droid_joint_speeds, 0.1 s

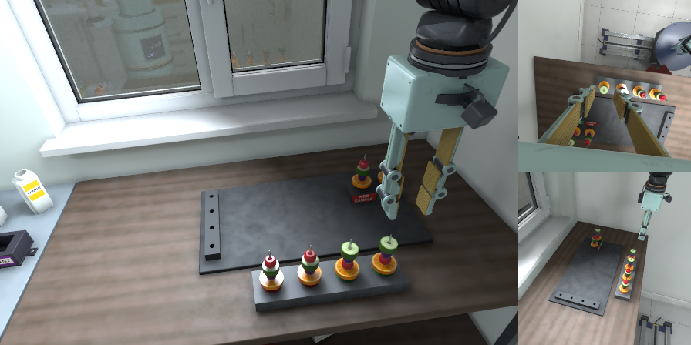R joints 33 39 99 0 41 -65, 699 -430 254, 1 -1 -100, -53 85 -1, 48. Torso joints 234. Base. Camera 218 -412 659, 69 38 -61, 43 -90 -7

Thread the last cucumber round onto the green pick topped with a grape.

[0.01, -0.06, 0.03, 0.00, 0.02, -0.01, 0.73, 0.000, 0.000, 0.000, 0.00]
